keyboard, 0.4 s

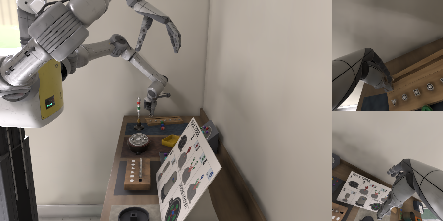R -26 110 998, 0 100 0, 100 0 -6, 104, tips 9 -10 133, 25 112 135, 7 113 135, -11 113 131. L -81 615 1826, -3 99 10, 33 11 -94, 0, tips 18 -42 123, 19 -59 124, 7 -47 77, -11 -44 68. Base. Camera 1468, 1 31 95, 100 -2 0

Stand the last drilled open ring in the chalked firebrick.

L> d19 r36 s47 e6 l1
